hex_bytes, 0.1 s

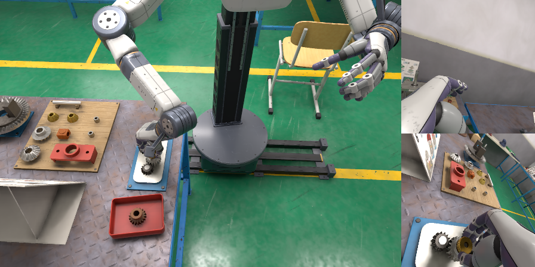R -152 712 494, 0 100 0, -86 0 51, 24, tips 14 27 124, 21 66 126, 4 65 125, -12 60 121, -28 62 109. L 267 363 447, -87 44 -23, -6 36 93, 96, tips 15 12 123, 21 -106 124, 4 -106 125, -13 -107 122, -28 -104 102. Base. Camera 1547, 0 78 63, 100 0 0

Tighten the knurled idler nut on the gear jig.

800800800800800800E627DC75283A80E875827803834814800800800800800800800800800800800800000800800800800800800800800800800800800800800800800800800
